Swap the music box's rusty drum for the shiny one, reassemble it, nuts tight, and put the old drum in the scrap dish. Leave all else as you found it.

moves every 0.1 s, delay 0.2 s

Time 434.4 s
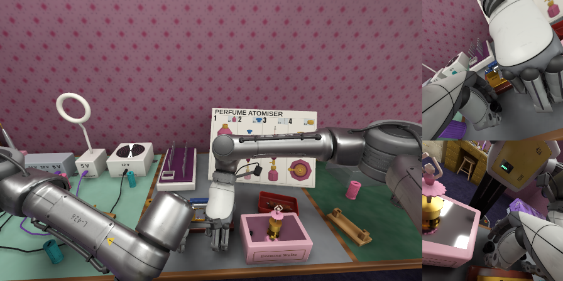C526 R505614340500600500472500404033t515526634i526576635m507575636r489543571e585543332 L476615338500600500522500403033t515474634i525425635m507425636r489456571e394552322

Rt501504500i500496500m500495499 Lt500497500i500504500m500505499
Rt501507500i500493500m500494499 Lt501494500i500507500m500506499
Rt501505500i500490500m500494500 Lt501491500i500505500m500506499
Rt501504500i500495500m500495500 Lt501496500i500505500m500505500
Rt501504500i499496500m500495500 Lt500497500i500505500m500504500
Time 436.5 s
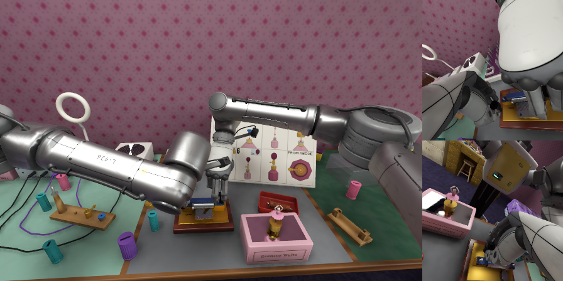C526 R505596362499600499472499404017t516533634i526566635m506567635r489545561e575537334 L476596357500600499551499414017t516466634i525432636m507432635r489454560e402531322

R499501502t500513497 L500502509t500488496
Rt500513497 L500501506t500487497
Rt499513496 Lt500487497
Rt499513496 L500499499t500487497
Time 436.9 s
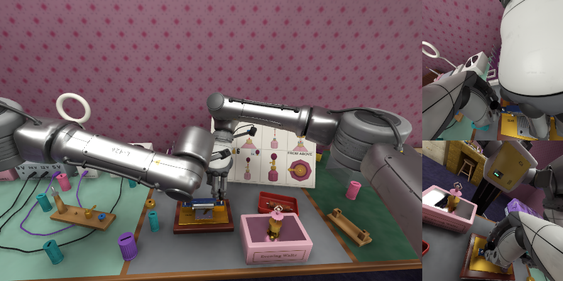C526 R505597366500600500472500404017t516533634i526566635m506567635r489547560e572538335 L476597364500600500556500417017t516466634i525432636m506433635r488454560e405530323

Rt499513496 Lt500487496
Rt499513496 Lt500487496
Rt499513496m501495498e497507502 Lt500487496
Rt499513496e500517502 Lt500488496
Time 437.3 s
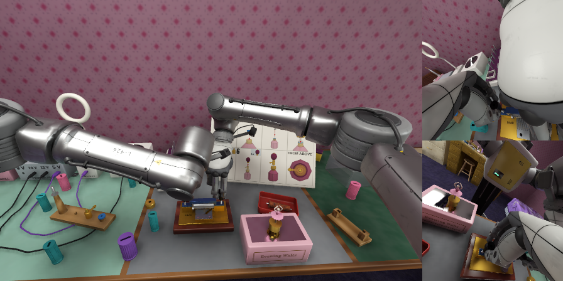C526 R505597366500600500472500404017t516533634i526566635m506567635r489547560e572538335 L476597364500600500556500417017t516466634i525432636m506433635r488454560e405531323

Rt499513496e500524503 Lt500488496
Rt499513496e500524502 Lt500488496
Rt499513496 Lt500488496
R500499499t499513496 Lt500488496
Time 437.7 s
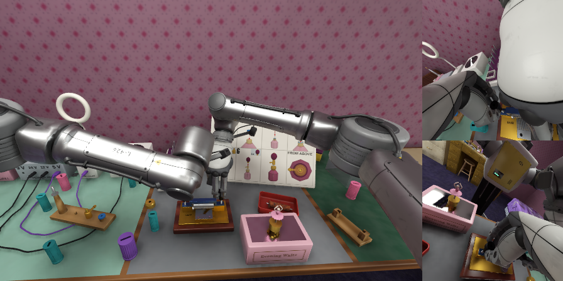C526 R505597366499600500472500404017t516533634i526566635m507567635r489547560e573543335 L476597364500600500556500417017t516466634i525432636m506433635r488454560e405531323

Rt499513496 Lt500488496
Rt499513496 Lt500488497
Rt499513496 Lt499488497
Rt499513496 Lt499488497
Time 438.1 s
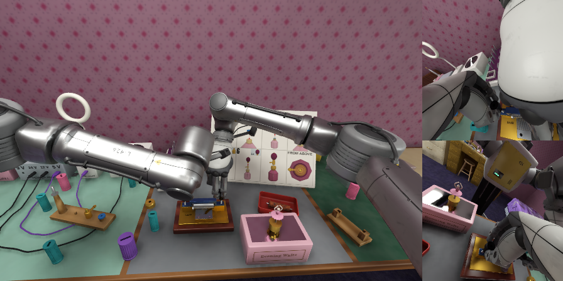C526 R505597366500600500472500404017t516533634i526566635m507567635r489547560e573546335 L476597364500600500556500417017t516466633i525432636m506433635r488454560e405531323

R500500499t499513496 L500501499t499487496
R500502499t498513496i499493498 L501502499t499487496
R500503499t498513496 L501503499t499487496
R500503499t498513496 L500503499t499488496
